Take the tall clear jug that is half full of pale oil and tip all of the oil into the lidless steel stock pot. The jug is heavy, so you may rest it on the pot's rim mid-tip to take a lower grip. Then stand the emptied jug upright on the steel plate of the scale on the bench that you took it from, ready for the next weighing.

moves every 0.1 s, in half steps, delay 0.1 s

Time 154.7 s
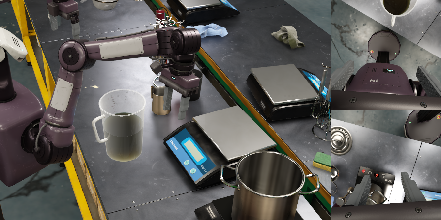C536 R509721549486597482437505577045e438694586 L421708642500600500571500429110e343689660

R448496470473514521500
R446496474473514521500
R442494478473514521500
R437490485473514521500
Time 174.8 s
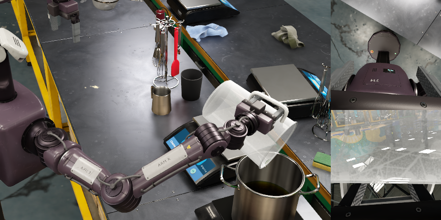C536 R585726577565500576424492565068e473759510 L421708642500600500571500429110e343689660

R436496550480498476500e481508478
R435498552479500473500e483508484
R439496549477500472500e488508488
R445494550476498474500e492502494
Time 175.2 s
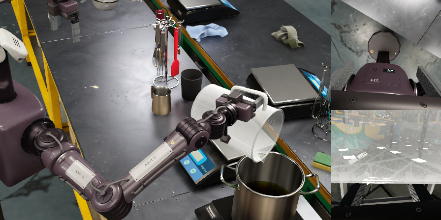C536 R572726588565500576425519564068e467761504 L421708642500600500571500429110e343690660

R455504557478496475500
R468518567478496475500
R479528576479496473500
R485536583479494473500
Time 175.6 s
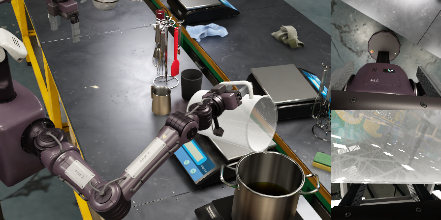C536 R564729601564500577431545557068e466761504 L421708642500600500571500429110e343689660

R485538588478494475500
R485540588478496475500
R485540588479496473500
R485540588480494471500
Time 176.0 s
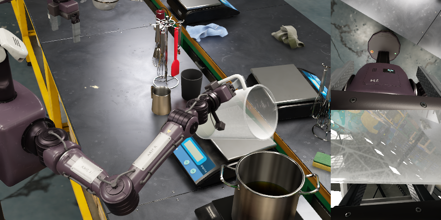C536 R562738621561501579441567545068e472760509 L421708642500600500571500429110e343689660

R487542588479494473500
R489542589479496473500
R486544590480496471500
R487544588480496471500e536504557
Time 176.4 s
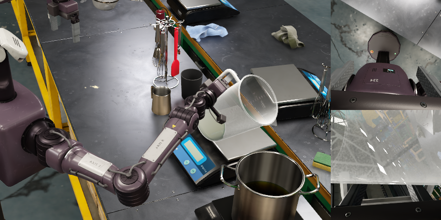C536 R560748641558501582456585530066e480761519 L421708642500600500571500429110e343689660

R488544587480496471500e534504561
R489542585480496471500e531504564
R488546582480496471500
R489542578480496471500
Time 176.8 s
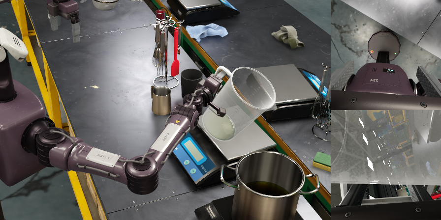C536 R559759661555501583476596515066e487763532 L421708642500600500571500429110e343689660

R491546575480494471500
R491544570481494470500
R489542563483496470500
R490542557484496473500
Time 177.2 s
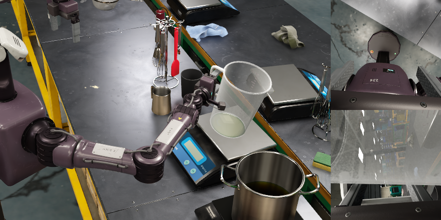C536 R557770677552500585498600500066e491765546 L421708642500600500571500429110e343689660

R490540548486496476500
R489538539488496482500
R491536525493496490500
R492532512497498497500e499510522
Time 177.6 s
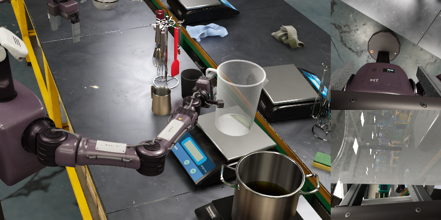C536 R556780688549501587514599491066e492768556 L421708642500600500571500429110e343689660

R495526502499500497500e499504513
R496520500499500497500
R496516500
R495512502
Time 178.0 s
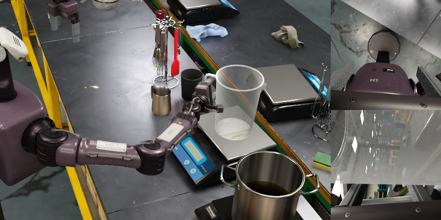C536 R556786688548500587515599491066e492770559 L421708642500600500571500429110e343689660

R496508500
R496506498
R498506499
hold
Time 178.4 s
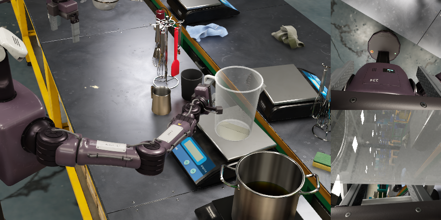C536 R556787689549500587516598491066e492771559 L421708642500600500571500429110e343689660

hold
R496500500500500500490
R493496501500500500490
R493496501500500500490
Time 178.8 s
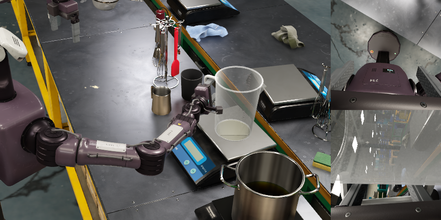C536 R556787689549500587515598491066e492771559 L421708642500600500571500429110e343689660

R494494499
R492494494
R487496485501500503480
R482498472503500503500
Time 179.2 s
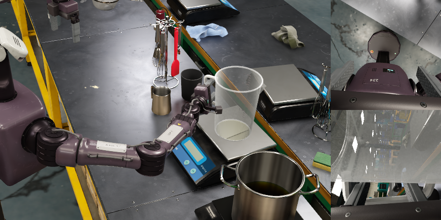C536 R555787688549500587515598491056e492771559 L421708642500600500571500429110e343689660

R476498461503500503500
R467498446501500503500
R458496437
R451490437
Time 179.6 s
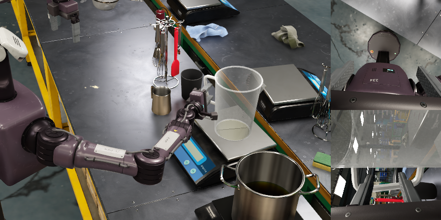C536 R549787678549500587512599493039e491770549 L421708642500600500571500429110e343689660

R446484443
R452484455
R463488464
R476494476
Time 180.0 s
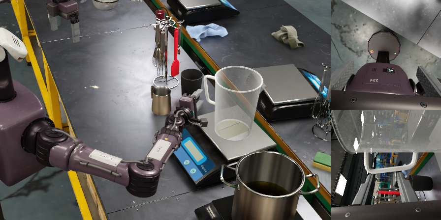C536 R539784666549500587513599493039e487768534 L421708641500600500571500429110e343689660

R484496486
hold
hold
hold
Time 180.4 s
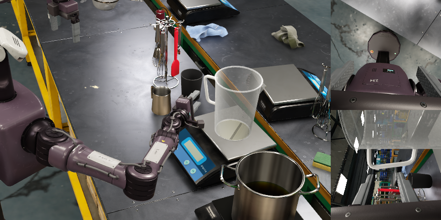C536 R537784663549500587513599493039e486768530 L421708642500600500571500429110e343689660

hold
hold
hold
hold
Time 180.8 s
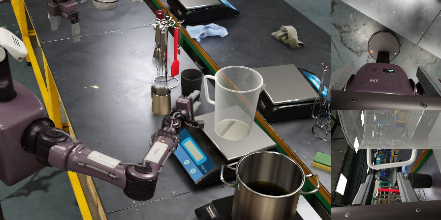C536 R537784663549500587513599493039e486768530 L421708642500600500571500429110e343689660

hold
hold
hold
hold
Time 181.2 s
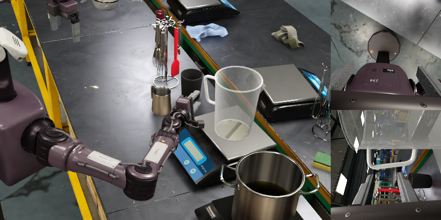C536 R537784663549500587513599493039e486768530 L421708642500600500571500429110e343689660

hold
hold
hold
hold
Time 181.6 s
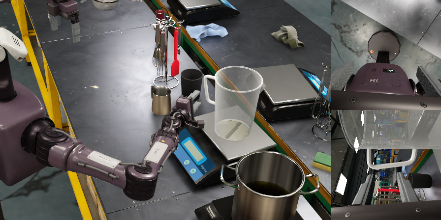C536 R537784663549500587513599493039e486768530 L421708642500600500571500429110e343689660

done
